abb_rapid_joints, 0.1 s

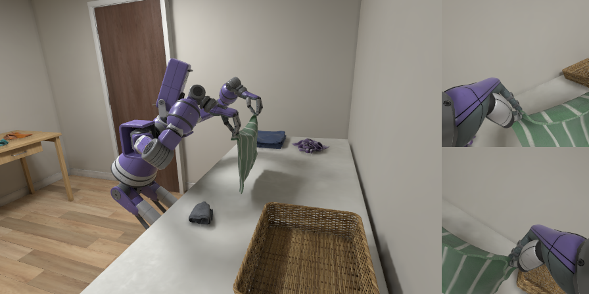R joints 124 46 -44 112 64 -99 50, 556 -173 1112, 24 11 -96, 97 4 25, 0, tips 16 44 124, 23 55 127, 6 44 122, -13 47 121. L joints 139 62 -65 109 80 -78 51, 557 209 1120, 23 -27 -94, -97 1 -24, 0, tips 18 -42 123, 23 -55 127, 2 -49 123, -13 -48 122. Torso joints 290. Base. Camera 893 -1225 1393, -34 89 -30, 94 34 -5
T_ROB_R: MoveAbsJ [123.8,46.4,-43.9,111.7,63.9,-98.9,50.1], vmax, fine, tool0;
T_ROB_R: g_MoveTo 0.0;
T_ROB_R: Set_thumb [15.5,43.8,124.0];
T_ROB_R: Set_index [22.8,55.1,127.0];
T_ROB_R: Set_middle [6.2,44.1,122.4];
T_ROB_R: Set_ring [-12.7,46.7,121.3];
T_ROB_L: MoveAbsJ [139.3,61.7,-65.1,108.6,80.5,-78.2,51.3], vmax, fine, tool0;
T_ROB_L: g_MoveTo 0.0;
T_ROB_L: Set_thumb [17.7,-42.1,123.1];
T_ROB_L: Set_index [22.6,-55.5,126.6];
T_ROB_L: Set_middle [2.5,-49.3,123.2];
T_ROB_L: Set_ring [-12.6,-47.5,122.0];
Set_torso [289.8];
Set_base [0.0,0.0,0.0];

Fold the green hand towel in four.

T_ROB_R: MoveAbsJ [121.9,49.4,-42.2,115.1,66.6,-99.4,50.9], vmax, fine, tool0;
T_ROB_R: Set_thumb [20.6,81.9,100.9];
T_ROB_R: Set_index [18.4,25.5,112.5];
T_ROB_R: Set_middle [4.6,39.6,119.1];
T_ROB_R: Set_ring [-12.7,47.0,121.2];
T_ROB_L: MoveAbsJ [138.8,65.0,-64.1,110.6,83.1,-79.0,49.9], vmax, fine, tool0;
T_ROB_L: Set_thumb [20.5,-76.4,103.1];
T_ROB_L: Set_index [18.3,-28.4,113.3];
T_ROB_L: Set_middle [4.7,-41.7,119.0];
T_ROB_L: Set_ring [-12.6,-47.4,122.0];
Set_base [0.0,0.1,0.0];
